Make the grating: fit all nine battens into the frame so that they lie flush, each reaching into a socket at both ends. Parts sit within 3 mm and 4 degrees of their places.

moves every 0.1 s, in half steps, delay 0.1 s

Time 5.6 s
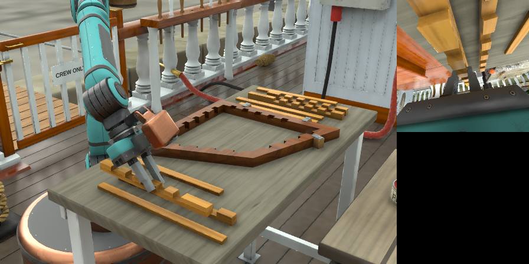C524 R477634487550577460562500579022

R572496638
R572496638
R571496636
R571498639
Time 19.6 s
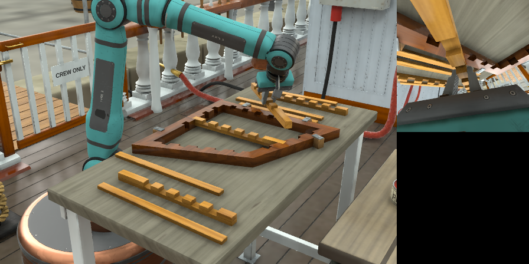C524 R554635618486586549404501473022

R470498471500444500500
R468498469501444502500
R468498469500444500500
R470496468498444501500
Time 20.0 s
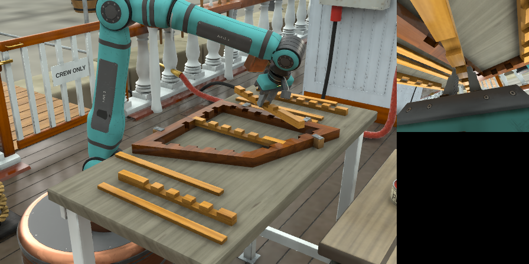C524 R550635614474586545414501449022

R471498469498446501500
R474504472498450501500
R476514475498456501500
R482528481500468500500
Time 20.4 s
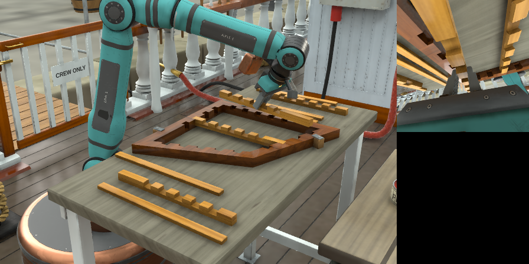C524 R546635610463586535431500427022

R488538489500480500500
R495532494
R497520497
hold
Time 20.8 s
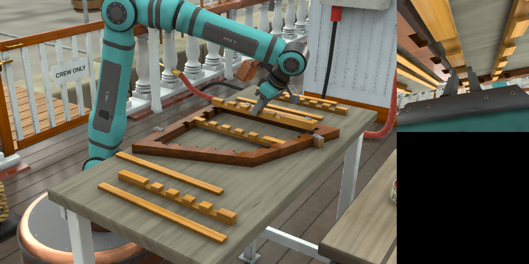C524 R545641608459586531440500420022

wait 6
R498498501
R498500501
R498504501498500501500
R498506501
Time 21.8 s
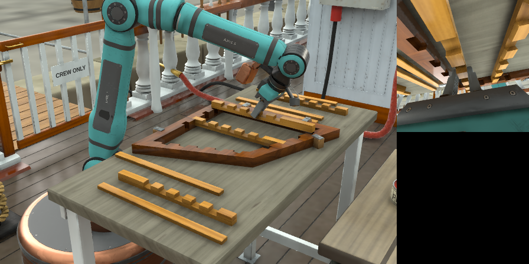C524 R544641608459586531440500420022

R498506501
R498506501
R497506503
R496506501
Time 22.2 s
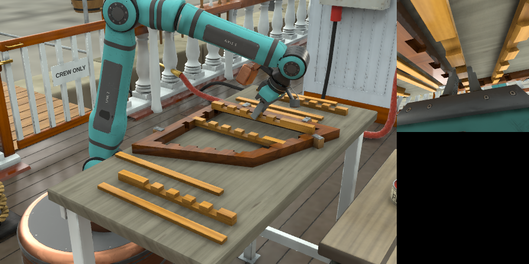C524 R544643608458586530440499420022

R496508498
R499510496
R500510497
R499512498500500500500
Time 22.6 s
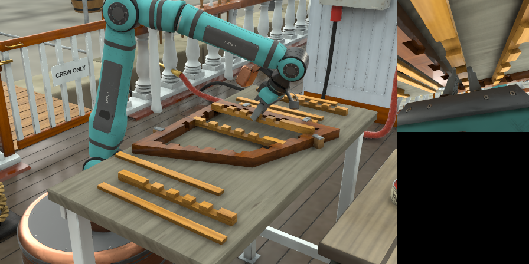C524 R544644608458586531440500420022

R497512500
R497514500
R497514500
R499512498
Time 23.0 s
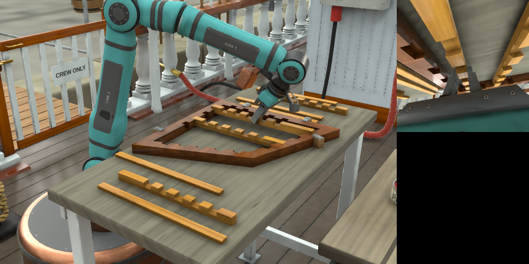C524 R544646608458586531440500420022

R499510498
hold
hold
hold
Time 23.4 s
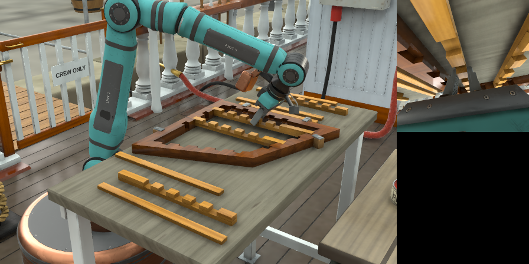C524 R544648608458586531440500420022

R497500500
hold
hold
R497500500500500500512
hold
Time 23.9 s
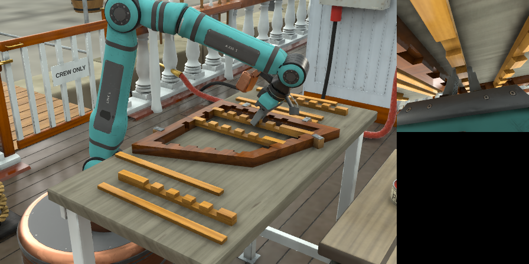C524 R544648608458585531440500420034

hold
hold
R498484501
R498458501
R508436512
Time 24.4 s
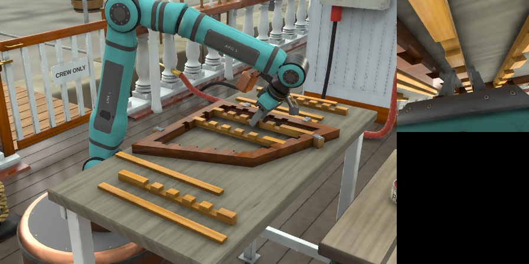C524 R544647608458585531440500420034

R526424530501500502500
R548432556503500503507
R570454579504500505500
R584476599505500506500
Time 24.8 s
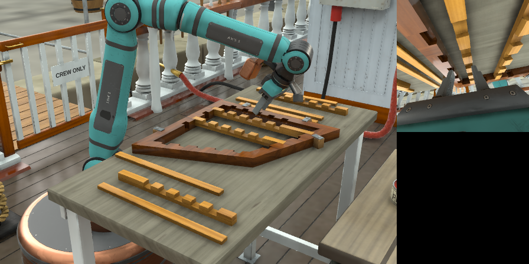C524 R552636616457584532440500420041

R592490608506502508500
R596494613506502508500
R596496613506502508500
R597498614506502508500
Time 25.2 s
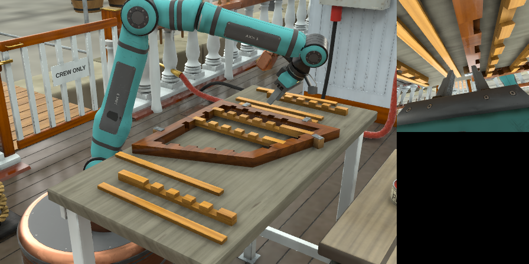C524 R564636630454582534440499420041

R596498613508500509500
R596498613508500509500
R596496610508500506500
R588500604508502506500
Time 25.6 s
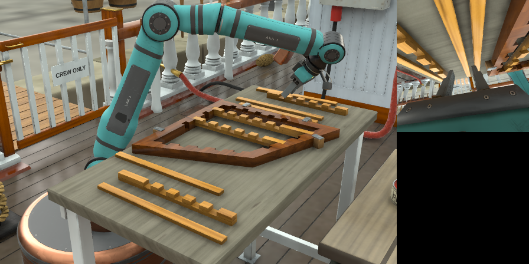C524 R581635649450578537440499420041

R578506591507502505500
R560518570
R538528544
R518530521
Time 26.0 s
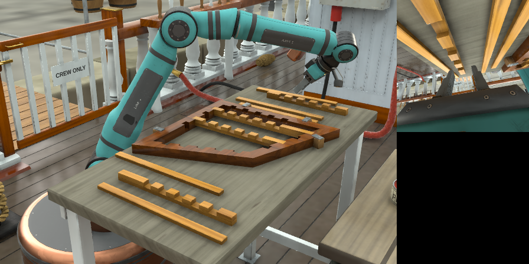C524 R590638659448577539440500420041

hold
R500510500
hold
hold
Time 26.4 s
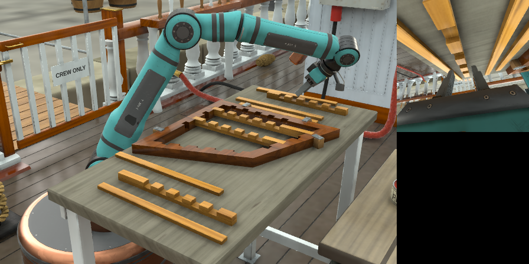C524 R591641660449576539439500420041

R499498498501500502500
hold
hold
hold
R497510500
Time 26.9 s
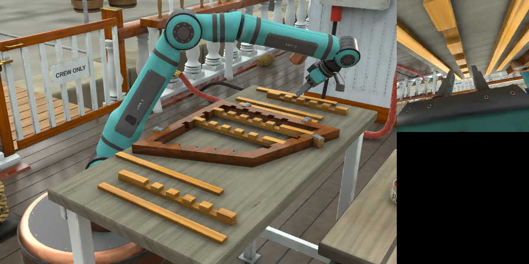C524 R591641660448576539439500420041

R497522500
R497536500
R497540500
R499536498
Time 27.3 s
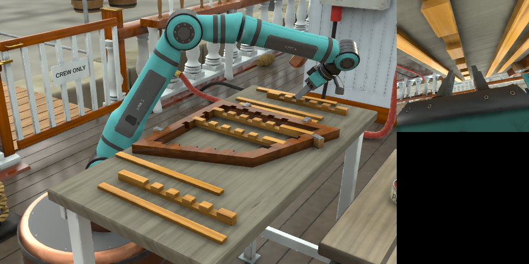C524 R591645660448576540439500420041

R499528498
R499518498
hold
hold
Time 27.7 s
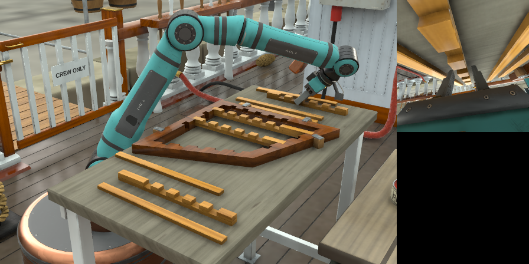C524 R591649660448576540439500420041

R496498498499500498470
hold
hold
R499496498
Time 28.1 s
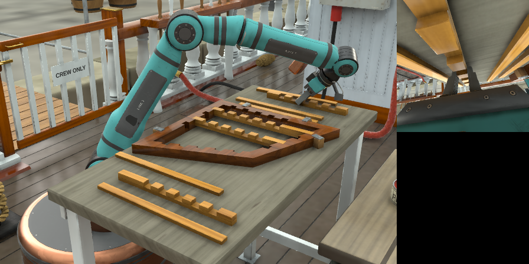C524 R591649660448576539439500420022

R499492498
R499468498
R497438497500502500500
R489414491500510500500
R482408481500522500500
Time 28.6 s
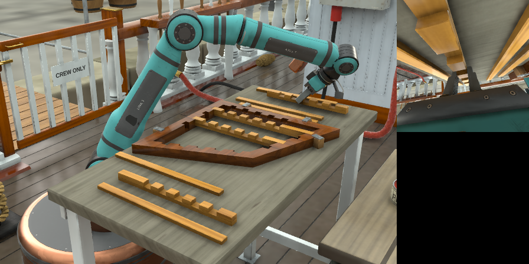C524 R591643660449576539439500421022

R473428471502536499500
R466454463502546499500
R461480457502552499500
R458492454500554500500
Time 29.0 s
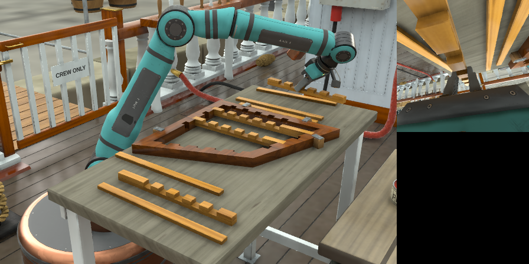C524 R587635656456576548426500433022

R458496454500554500500
R458496454500556500500
R460498453500556500500
R459496451500556500500
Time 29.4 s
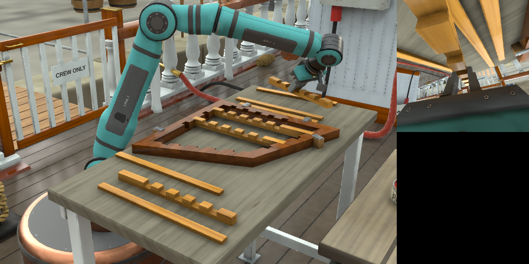C524 R581634649471576558410500456022

R460496450500556500500
R460496450499556498500
R460498450499556498500
R460498450499556498500
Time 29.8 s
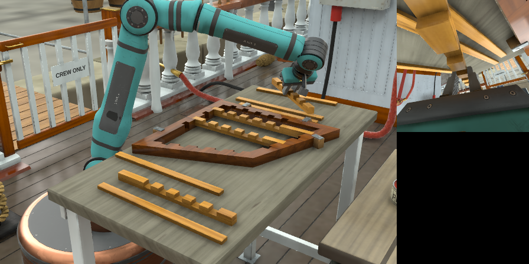C524 R576634642490576564401500484022

R460498450500556500500
R462496449500556500500
R462496449500556500500
R460498447499556498500
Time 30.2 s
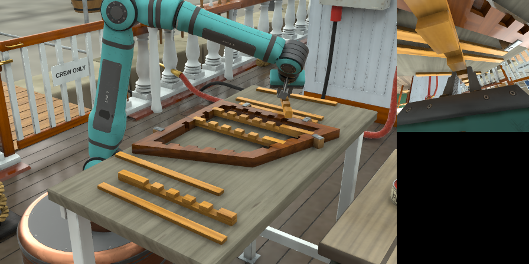C524 R570634635508576565401500514022

R460498447499556498500
R459498446499554498500
R459498446500554500500
R459498446500556500500
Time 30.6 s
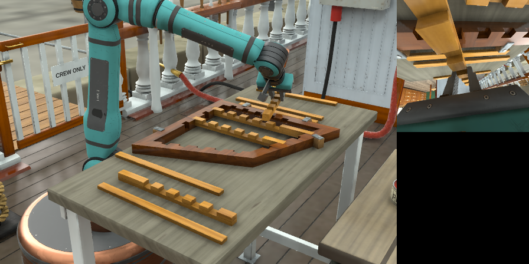C524 R563634625529576559410500544022

R459496446500556500500
R458496444499556498500
R458496444497556500500
R456498443497556500500
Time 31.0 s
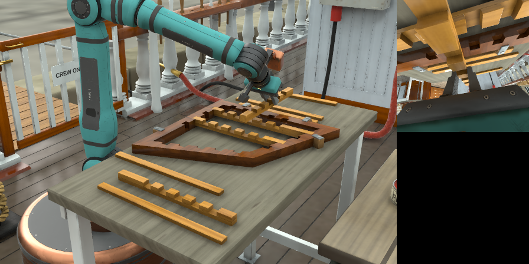C524 R558634618543576550425500566022

R458498441498556501500
R458498441500556500500
R456498443500556500500
R455496441499556498500
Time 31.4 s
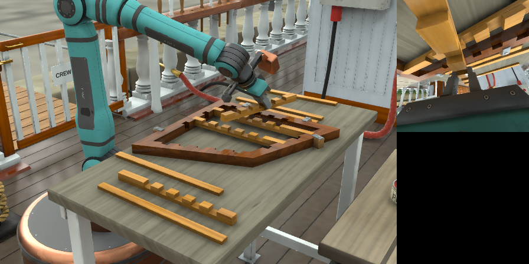C524 R552634609555576535447499585022

R454496442499556498500
R455496441499556498500
R454498442500556500500
R452498441498556501500
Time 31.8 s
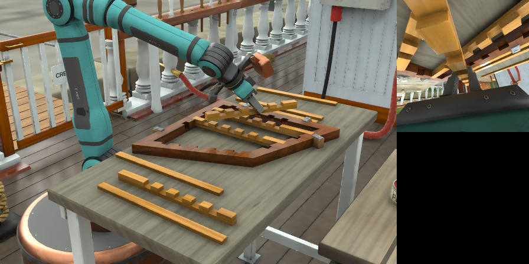C524 R545634600564576515477499597022

R452498441498556501500
R451496439497556500500
R451498439499556498500
R451496439499556498500
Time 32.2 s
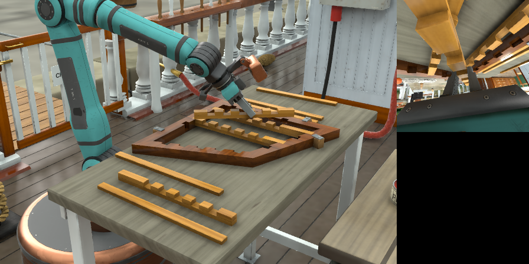C524 R538635592565576499502500600022

R449496441500556500500
R449498441498556501500
R448498442498556501500
R449498443498554501500
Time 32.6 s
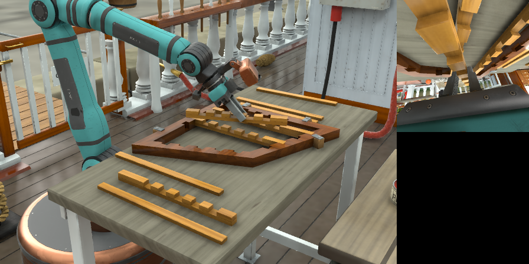C524 R531634583562576480531499595022

R453504448498550501500
R458512454498544501500
R469528466498532501500
R479538478500520500500
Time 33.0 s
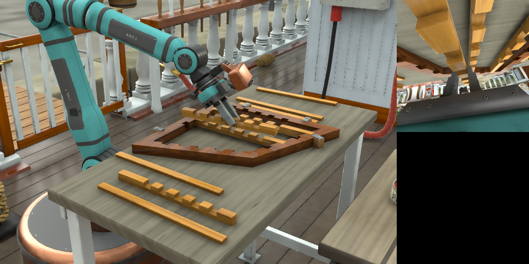C524 R524636575555576465554500584022

R489532491500510500500
hold
hold
hold
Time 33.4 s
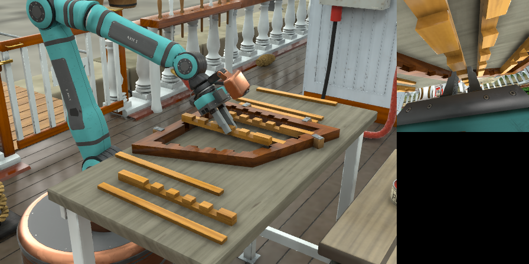C524 R523640573552576462559500581022

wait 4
R497500500
R500504500
R500506500
R501508502
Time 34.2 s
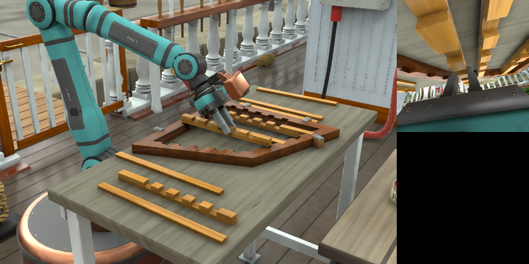C524 R523641573552576462559500581022

R500508503
R497506503
R496506501
R496508501
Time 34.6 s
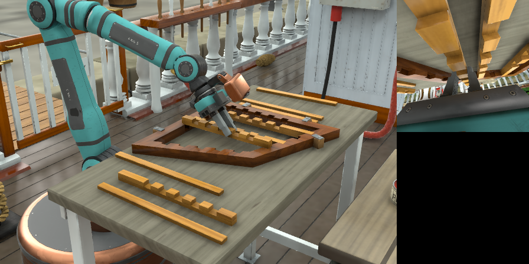C524 R523642573552576462559500580022

R497510500
R499510498
R499512498
R500512500
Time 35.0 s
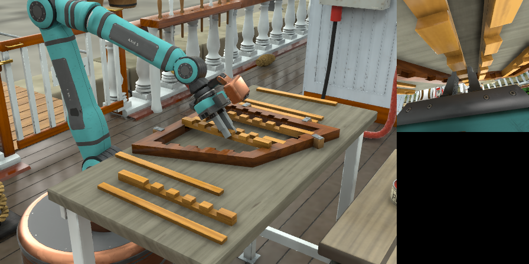C524 R523644573552576462559500581022

R498512501
R498512501
R498512501
R498512501
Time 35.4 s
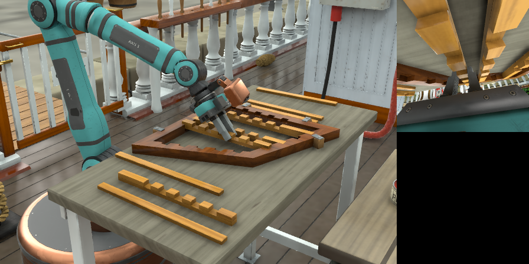C524 R523647573552576462559500581022

R498510501
hold
hold
hold
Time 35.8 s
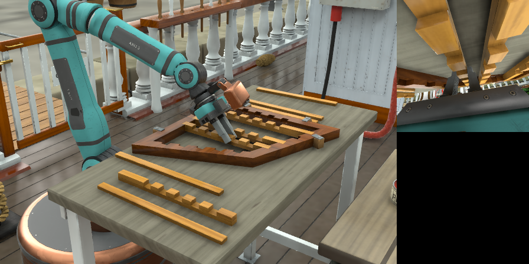C524 R523648573552576462559500581022

R498500501500500500512
hold
hold
hold
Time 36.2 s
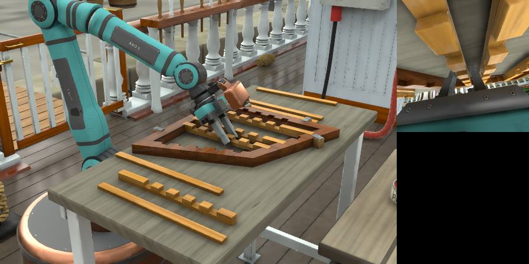C524 R523648573552576462559500581034

R499494498
R499470498
R496442495
R485424473501500502500
R470422447503500503507
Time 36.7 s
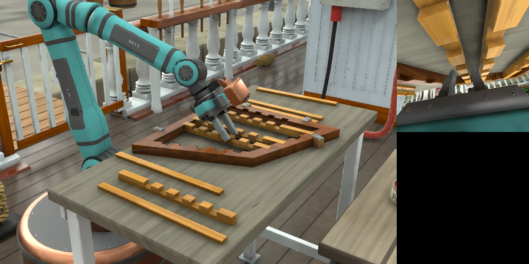C524 R522642572552576462559500581034

R453444411505500506500
R440466386506500508500
R434486370506500510500
R430496362506500510500
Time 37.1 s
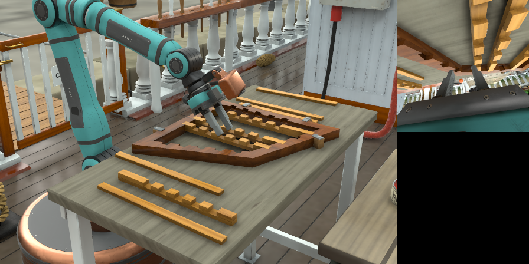C524 R515635558550579464559499581041

R428500359506500510500
R426500358506500510500
R426500358506500510500
R426500358506500510500
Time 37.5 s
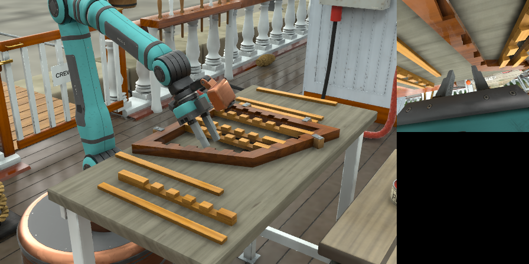C524 R503636534545583468559499581041

R426500358506500510500
R426500358506502510500
R426502361505502512500
R429502364505500512500
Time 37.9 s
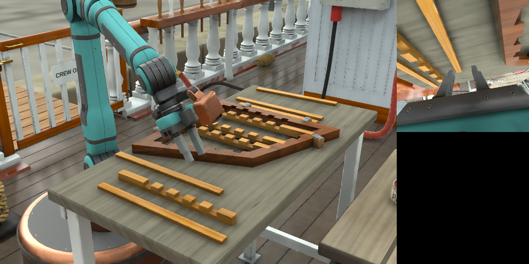C524 R494636516542586471559499581041

R434506375503500510500
R444510390504500507500
R458522423
R474530454
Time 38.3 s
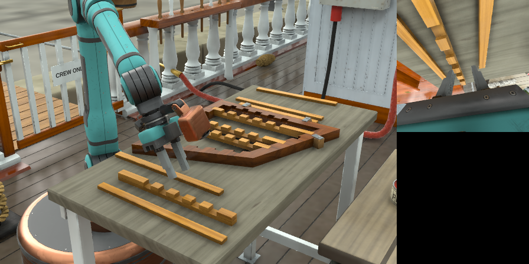C524 R485637498538589473559500581041

R488528479500500503500
hold
hold
hold
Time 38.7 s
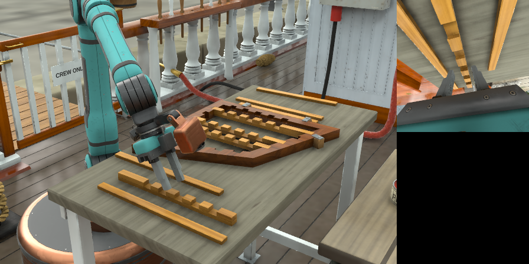C524 R483641495537589473559500581041

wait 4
R498498504
hold
hold
R498510504
R500522503
R500534503
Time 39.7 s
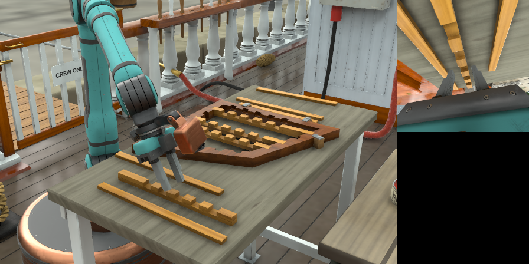C524 R483642495537589473559500581041

R500540503
R498536504
R498528501
R497516503
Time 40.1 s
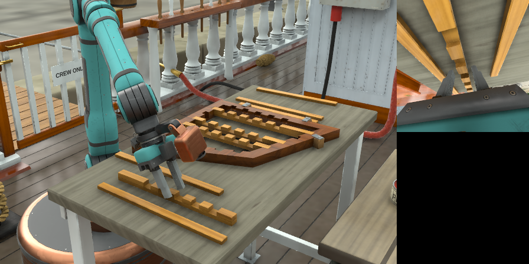C524 R483648496537589473559500581041

hold
hold
R500498503500500500470
hold
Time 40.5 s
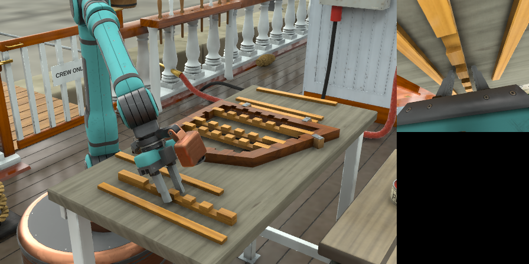C524 R483650496537589473559500581039

hold
hold
R498492501
R498468501
R500440503
